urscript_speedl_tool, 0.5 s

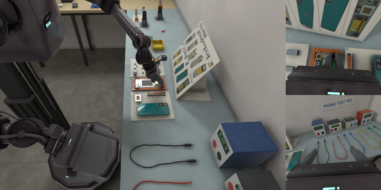R -100 459 196, 88 46 -10, -15 7 -99, 110. L 111 655 717, 51 86 3, 5 1 -100, 11. Base. Camera 681, 0 73 69, 100 0 0

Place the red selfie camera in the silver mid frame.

speedl(in_tool([0.000, 0.000, 0.000, 0.00, 0.00, 0.00]), a=5) # right
rq_move(0) # right
speedl(in_tool([0.002, -0.001, -0.003, 0.00, 0.00, 0.00]), a=5) # left
rq_move(218) # left
set_base([0.000, 0.000, 0.002])
